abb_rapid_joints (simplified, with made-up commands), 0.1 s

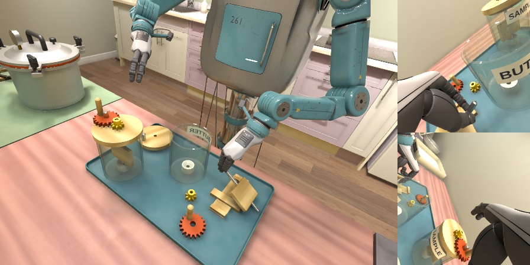R joints 28 52 -40 126 37 -54 14, 443 -168 257, 31 5 -95, 71 65 27, 96, tips 16 -36 106, 21 130 107, 4 130 108. L joints 9 28 -33 107 14 -62 37, 422 154 87, -1 -16 -99, -100 9 -1, 0, tips 15 -37 124, 16 -57 125, 7 -44 67. Torso joints 519. Base. Camera 845 303 532, -69 -41 -60, -58 81 11
T_ROB_R: MoveAbsJ [28.1,51.7,-40.1,126.2,37.5,-54.4,13.8], v10, fine, tool0;
T_ROB_R: g_MoveTo 96.0;
T_ROB_R: Set_thumb [15.7,-36.1,106.4];
T_ROB_R: Set_index [21.2,129.8,106.9];
T_ROB_R: Set_middle [3.9,130.5,108.2];
T_ROB_L: MoveAbsJ [9.2,27.5,-32.7,107.0,13.8,-61.9,37.2], v10, fine, tool0;
T_ROB_L: g_MoveTo 0.0;
T_ROB_L: Set_thumb [15.2,-36.8,124.4];
T_ROB_L: Set_index [15.9,-57.3,125.0];
T_ROB_L: Set_middle [6.6,-44.2,67.5];
Set_torso [519.1];
Set_base [0.0,0.0,0.0];

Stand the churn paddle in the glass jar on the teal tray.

T_ROB_R: MoveAbsJ [28.1,51.8,-40.1,126.3,37.5,-54.5,13.8], v10, fine, tool0;
T_ROB_R: Set_thumb [15.6,-36.0,106.4];
T_ROB_R: Set_index [21.1,130.6,107.2];
T_ROB_R: Set_middle [4.0,129.8,108.9];
T_ROB_L: MoveAbsJ [11.0,32.5,-30.6,113.0,19.6,-66.8,37.4], v300, fine, tool0;
T_ROB_L: Set_thumb [15.3,-43.7,122.3];
T_ROB_L: Set_index [16.9,-50.6,122.9];
T_ROB_L: Set_middle [6.6,-44.2,64.8];
